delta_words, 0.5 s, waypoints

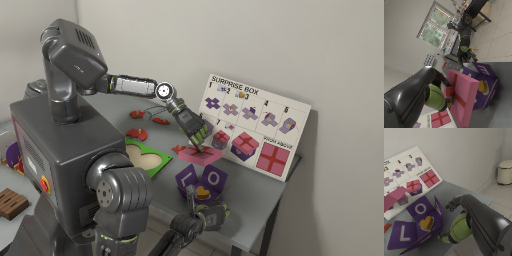R 104 982 938, -12 54 83, 99 7 10, 63, tips 15 8 124, 23 86 126, 6 86 125, -10 40 66, -21 40 59. L 70 871 1106, 49 87 -9, -38 30 88, 13, tips 15 -27 124, 17 -65 125, 7 -45 62, -10 -43 55, -22 -42 51. Base. Camera 1040, 3 58 81, 100 -5 0

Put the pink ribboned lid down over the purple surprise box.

R right 0 cw 1 close 1t500500500i500500500m500501500r500500500l500500500 L right 4 near 4 tipaway 0 close 13t501489497i501511497m500500500r500500500l501501501 B500500500
